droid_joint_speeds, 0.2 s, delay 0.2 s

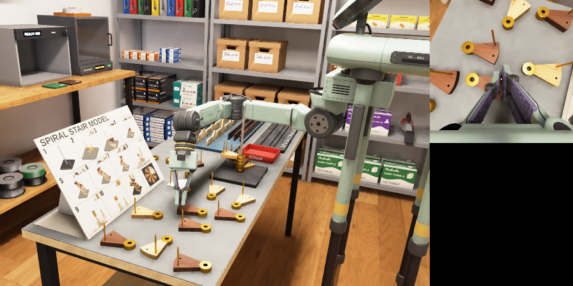R joints 8 88 -86 104 -81 66 -21, 527 458 51, -22 45 -86, 90 44 0, 3. Torso joints 608. Base. Camera -26 1309 604, 44 -83 -34, -88 -48 4

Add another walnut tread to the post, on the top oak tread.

[0.27, 0.14, 0.26, 0.18, 0.29, 0.24, -0.13, 1.00, 0.000, 0.000, 0.000, 0.00]
